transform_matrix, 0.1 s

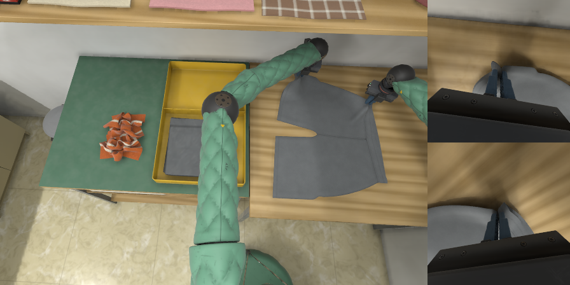R 1035 -150 54, 8 0 -100, -9 -100 0, 5. L 1060 185 76, 20 3 -98, 14 -99 0, 8. Base. Camera 234 311 1046, 34 13 -93, 35 -94 -1
right matrix: 0.993 -0.085 0.075 1.035 -0.085 -0.996 -0.002 -0.150 0.075 -0.005 -0.997 0.054; gripper: 0.005
left matrix: 0.970 0.142 0.199 1.060 0.139 -0.990 0.030 0.185 0.201 -0.001 -0.979 0.076; gripper: 0.008
base: 0.000 0.000 0.000

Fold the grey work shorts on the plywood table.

right matrix: 0.993 -0.059 0.102 1.025 -0.059 -0.998 0.002 -0.152 0.102 -0.008 -0.995 0.071; gripper: 0.007
left matrix: 0.965 0.150 0.217 1.045 0.147 -0.989 0.029 0.181 0.219 0.004 -0.976 0.100; gripper: 0.007
